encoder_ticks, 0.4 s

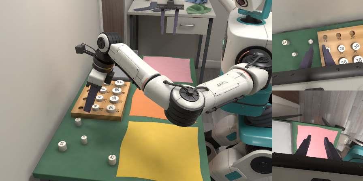R joints 122 53 -98 104 -63 99 -48, 414 -236 998, -1 9 -100, -98 -18 0, 50. L joints 91 57 -75 90 -103 91 42, 576 363 921, 33 6 -94, 17 -98 0, 33. Torso joints 254. Base. Camera 200 1015 1468, 25 -80 -55, -95 -30 0
3440,2651,928,3228,1329,3171,1505,50,3078,2692,1193,3071,873,3078,2520,33,254,0,0,2048

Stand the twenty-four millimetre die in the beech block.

3439,2651,927,3229,1329,3171,1505,50,3076,2736,1199,2945,884,3046,2355,33,255,0,0,2048
